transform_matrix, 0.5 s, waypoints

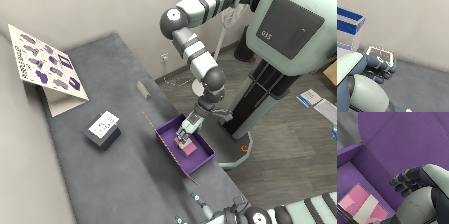R 443 40 900, 4 8 -100, 99 11 5, 65, tips 13 1 105, 18 79 106, 3 78 106, -11 78 102. L 603 233 916, 30 -89 -35, -95 -33 1, 69, tips 13 2 105, 18 -80 106, 3 -80 105, -11 -81 102. Base. Camera 651 198 1510, -27 -43 -86, -85 53 0
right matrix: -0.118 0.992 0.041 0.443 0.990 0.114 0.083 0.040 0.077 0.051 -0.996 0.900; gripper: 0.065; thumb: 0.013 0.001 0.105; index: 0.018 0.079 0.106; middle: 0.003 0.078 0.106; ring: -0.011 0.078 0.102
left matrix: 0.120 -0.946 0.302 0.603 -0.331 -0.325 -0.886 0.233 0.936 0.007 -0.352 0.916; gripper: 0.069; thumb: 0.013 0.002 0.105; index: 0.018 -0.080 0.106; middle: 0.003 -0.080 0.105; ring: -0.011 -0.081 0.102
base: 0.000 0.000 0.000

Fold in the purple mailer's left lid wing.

right matrix: -0.185 0.982 0.031 0.395 0.912 0.160 0.377 0.020 0.365 0.098 -0.926 0.900; gripper: 0.030; thumb: 0.013 0.019 0.105; index: 0.018 0.059 0.106; middle: 0.003 0.062 0.106; ring: -0.011 0.064 0.102
left matrix: 0.123 -0.945 0.303 0.602 -0.335 -0.327 -0.884 0.231 0.934 0.007 -0.356 0.916; thumb: 0.013 0.001 0.105; index: 0.018 -0.080 0.105
base: 0.000 0.001 0.000
